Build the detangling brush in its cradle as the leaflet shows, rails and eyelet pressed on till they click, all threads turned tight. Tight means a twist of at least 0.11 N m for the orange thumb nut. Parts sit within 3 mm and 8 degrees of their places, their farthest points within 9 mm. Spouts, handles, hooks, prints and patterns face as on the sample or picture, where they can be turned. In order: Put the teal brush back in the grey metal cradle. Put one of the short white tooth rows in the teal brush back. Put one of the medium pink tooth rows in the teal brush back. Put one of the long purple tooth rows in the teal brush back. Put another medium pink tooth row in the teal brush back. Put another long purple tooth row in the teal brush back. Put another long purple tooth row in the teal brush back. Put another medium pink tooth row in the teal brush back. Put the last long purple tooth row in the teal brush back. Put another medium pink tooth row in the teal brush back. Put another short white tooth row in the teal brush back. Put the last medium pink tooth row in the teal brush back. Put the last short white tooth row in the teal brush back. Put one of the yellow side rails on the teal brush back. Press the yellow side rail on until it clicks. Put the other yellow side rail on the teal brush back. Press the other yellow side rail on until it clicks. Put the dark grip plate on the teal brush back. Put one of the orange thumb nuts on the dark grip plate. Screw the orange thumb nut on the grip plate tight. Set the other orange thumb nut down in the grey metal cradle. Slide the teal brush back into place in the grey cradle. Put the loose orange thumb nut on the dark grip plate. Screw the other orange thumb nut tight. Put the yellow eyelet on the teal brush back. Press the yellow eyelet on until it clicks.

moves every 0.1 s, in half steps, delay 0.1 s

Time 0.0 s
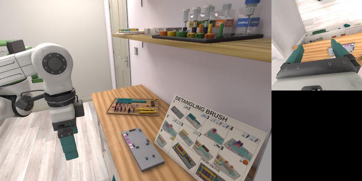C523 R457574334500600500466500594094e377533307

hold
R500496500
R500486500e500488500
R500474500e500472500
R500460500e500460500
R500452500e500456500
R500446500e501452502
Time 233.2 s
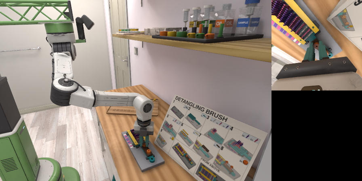C523 R509643408500600500593500464018e428559393

R500500500500568500507
R500498500500526500500
hold
hold
hold
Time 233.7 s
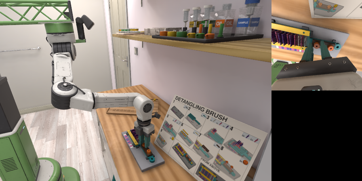C523 R509642408500600500572500430025e427562394

R500500500500492500500
R500500500500456500500
R500500500500416500500e508474493
R500500500500394500500
R498500501500390500500e512466492
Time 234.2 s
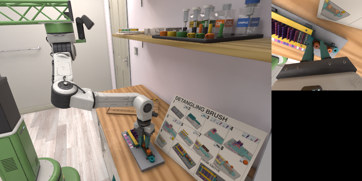C523 R509643408500600500589500455025e428559393

R499498502500388500500
R500498500500388500500e511468495
R501500502500390500500
R500498500500390500500e511472497
R498500501500388500500
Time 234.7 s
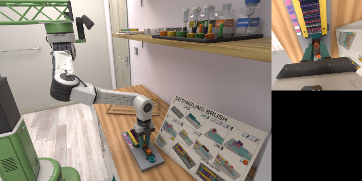C523 R509643408500600500581500559025e432550392

R500498500500388500500e512474498
R501500502501390502500
R502498499500390500500e515472500
R498500501500390500500
R499498498500390500500
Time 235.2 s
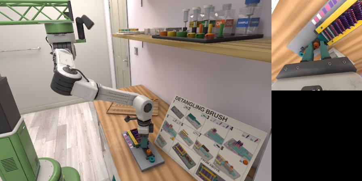C523 R510643408501600500494500600025e435544391

R498500501500388500500e513482502
R500498500500388500500
R500498500500390500500
R500500500500390500500e509484502
R500500500500388500500
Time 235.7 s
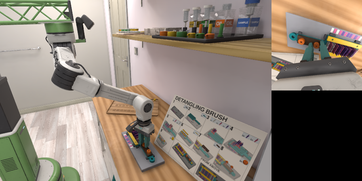C523 R509643408500600501413500550025e437539392

R500500500500388500500e514482504
R500498500500390500500
R500498500500390500500
R498500501500390500500e507488502
R500500500500388500500
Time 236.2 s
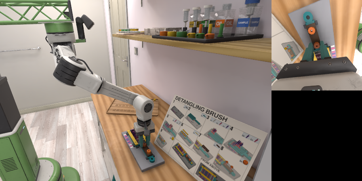C523 R509643408500600501411500454025e440536393

R500498500500388500500e509486503
R500500500500390500500
R500500500500390500500e505486503
R500500500500396500489
R500498500500428500500
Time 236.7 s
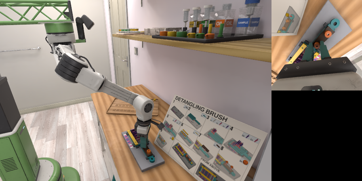C523 R509643408500600500490500400025e442533393

R498498501500464500500
R500500500500486500500
R499500498
R500500500
R500500500500502500493
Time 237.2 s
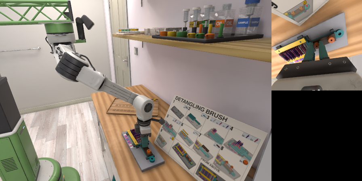C523 R509643408500600500516500401019e442533393

hold
hold
hold
R500500500500544500500e500502500
R500500500500590500500
R500500500499610498500e495508497
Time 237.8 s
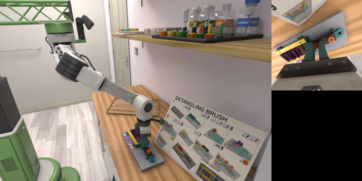C523 R509643408499600500495500400018e441533393

R500500500499612498500
R500500500500612500500e493508498
R500500500500612500500
R500500500500612500500
R500500500500612500500e493510498
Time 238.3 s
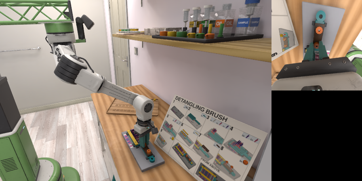C523 R509643408500600500413500451018e439536392

R500500500500612500500
R500500500500612500500
R498500501500612500500e486516496
R500500500500612500500
R500500500500612500500e491514498
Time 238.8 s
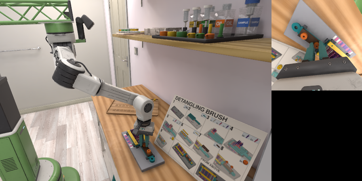C523 R509643408500600500408500538018e437539392

R500500500499614498500
R500500500500614500500e491516498
R500500500500612500500
R500500500500612500500
R501500502500612500500e487518500
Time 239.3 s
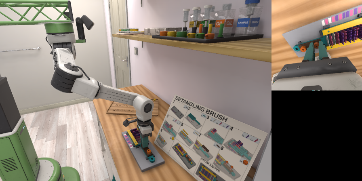C523 R509643408500600500493500600018e434545391

R500500500500612500500
R500500500500612500500
R500500500500612500500e488524502
R500500500500612500500
R500500500500612500500e489528503
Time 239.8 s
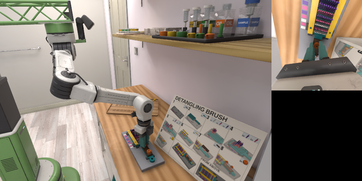C523 R510643408500600500581500559018e431551392

R498500501500612500500
R498500501500612500500e489526503
R500500500500612500500
R500500500500612500500e492528507
R500500500500606500510
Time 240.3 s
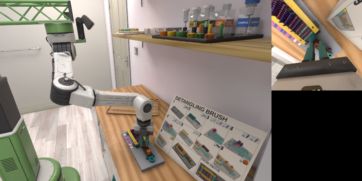C523 R509643408500600500596500473018e429557393

R500500500500568500506
R500500500500526500500
hold
R500500500500500500500
hold
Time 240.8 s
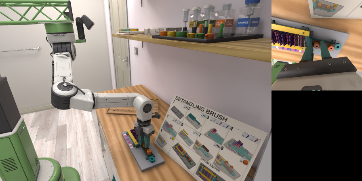C523 R509643408500600500571500429027e427562394

R498498501500492500500
R498498501500456500500e505482494
R500500500500416500500
R502500499500396500500e512466492
R500500500500392500500
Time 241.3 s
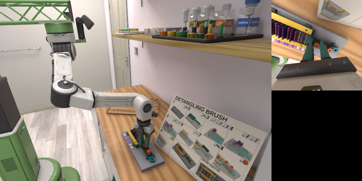C523 R509643408500600500589500454024e428559393

R500498500500390500500e513468494
R501498502500390500500
R498498501500390500500e513470496
R498500501500390500500
R500500500500390500500
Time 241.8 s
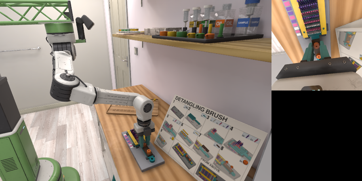C523 R509643408500600500582500557024e432550392

R501500502500390500500e512472498
R500498500500390500500
R500498500500390500500
R500500500500390500500e511480501
R500500500500390500500
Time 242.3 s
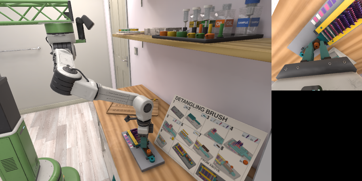C523 R509643408500600500498500600024e435544391

R498498501500390500500
R500498500500390500500e513482502
R500500500498390501500
R500500500500390500500e516480504
R498498501500390500500
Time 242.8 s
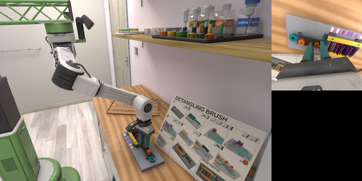C523 R509643408500600500415500553024e437539392

R500498500500390500500
R500500500500390500500e507486502
R499500498500390500500
R500500500500390500500e509484503
R500498500500390500500
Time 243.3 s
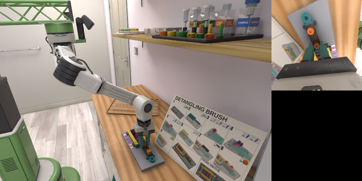C523 R509643408500600500409500458024e440536393

R500498500500392500500
R498500501500392500500e509488503
R500500500500390500500
R500498500500396500490
R500498500500428500500
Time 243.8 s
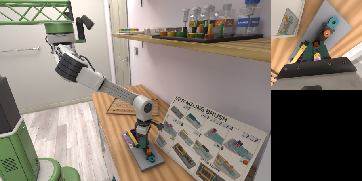C523 R509643408500600500475500403024e441533393

R500500500500464500500
R500500500500488500500
R500500500500496500493
hold
hold
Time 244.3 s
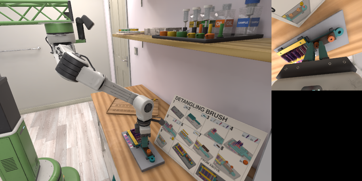C523 R509643408500600500510500400018e442533393

hold
hold
R500500500500546500500e502498501
R500500500500590500500
R500500500500608500500
R500500500500610500500e491508497
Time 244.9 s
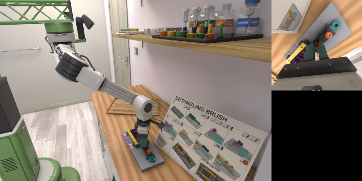C523 R509643408500600500461500408018e441534393

R500500500500612500500
R500500500500612500500
R500500500500610500500e491514497
R500500500500610500500
R500500500500610500500e493510498
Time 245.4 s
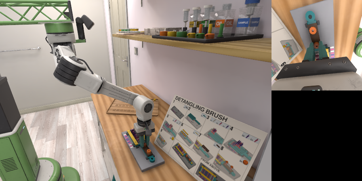C523 R509643408500600500401500483018e439537392

R500500500500612500500
R500500500500612500500
R500500500500610500500e489514497
R500500500500610500500
R500500500500610500500e491514498
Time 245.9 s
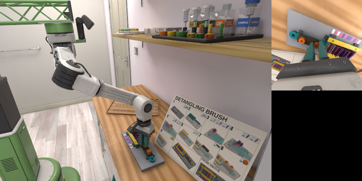C523 R509643408500600500432500574018e436541392

R500500500500612500500
R500500500500612500500
R498500501500610500500e489520499
R498500501500610500500
R500500500500612500500e492520500
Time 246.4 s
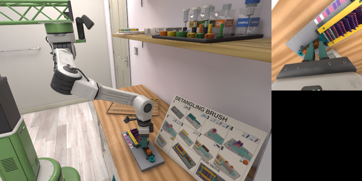C523 R509643408500600500525500597018e434546391

R500500500500612500500
R500500500500610500500e490522501
R500500500500610500500
R500500500500610500500e490526503
R500500500500612500500
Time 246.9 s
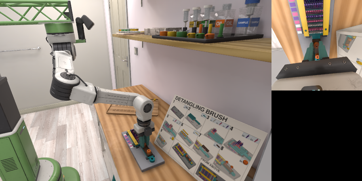C523 R509643408500600500595500531018e431552392

R500500500500612500500e491526505
R500500500500610500500
R500500500500610500500e490530507
R500500500500604500510
R500500500500568500507
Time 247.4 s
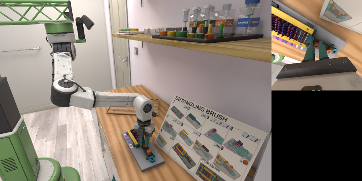C523 R509643408500600500579500439018e428560394

hold
hold
R498500501500492500500
R498500501500456500500e505480494
R500498500500418500500
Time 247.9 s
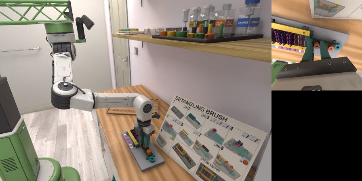C523 R509643408500600500579500439025e428560393

R500498500500396500500e512466492
R500500500500392500500
R500500500500392500500e511470495
R501498502500392500500
R501498502500390500500e513470496
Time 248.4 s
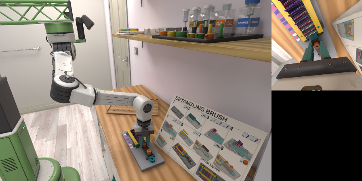C523 R509643408500600500596500529025e431552392

R498500501500390500500
R500500500500392500500
R500500500501392502500e515472500
R500498500500392500500
R500498500500392500500
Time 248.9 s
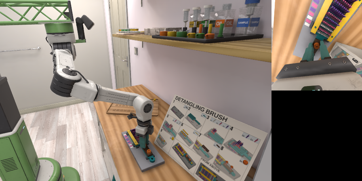C523 R510643408500600500538500592025e433547392

R498498501500392500500e508480500
R500500500500392500500
R500500500500392500500e513478502
R500500500500390500500
R500498500500390500500
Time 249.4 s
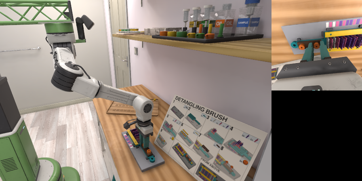C523 R509643408500600500437500578025e437541392

R500498500500392500500e509484502
R500498500498392501500
R500500500500392500500e514482504
R500500500500392500500
R499500498500392500500
